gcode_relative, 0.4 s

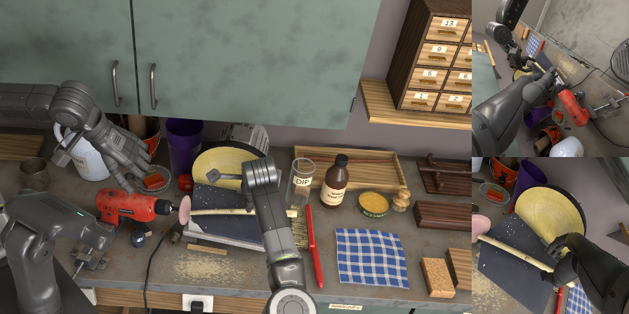R 581 51 184, 4 -2 -100, 69 72 1, 39, tips 15 20 124, 23 74 125, 6 74 125, -10 40 66, -22 39 60. L 308 218 332, 9 43 -90, -60 74 29, 0, tips 65 -96 79, 23 -80 105, 5 -84 111, -14 -79 106, -31 -69 92. Camera -86 -521 1119, 54 51 -67, 73 -68 7

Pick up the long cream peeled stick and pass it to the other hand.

T1 G91 G1 X1.8 Y-2.2 Z-25.7 A-0.1 B0.5 C0.5 S30.2
T1 M100 (thumb) 0.0 5.7 -0.1
T1 M100 (index) 0.1 -3.5 -0.4
T1 M100 (middle) 0.0 -4.0 -0.2
